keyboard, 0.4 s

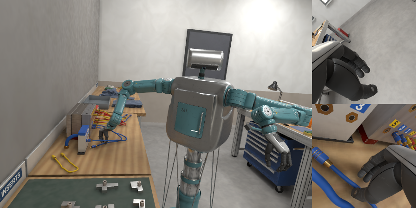R -324 612 1380, 1 100 0, -76 0 65, 24, tips 15 27 125, 21 66 125, 4 67 125. L 526 395 774, 0 100 0, -50 0 86, 28, tips 15 -26 125, 21 -68 126, 4 -68 125. Base. Camera 633, 2 22 98, 100 -8 0

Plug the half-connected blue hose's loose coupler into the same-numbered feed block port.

R> f6 x4 thumb 0 3 0 index 0 -3 0 middle 0 -3 0 L> x1
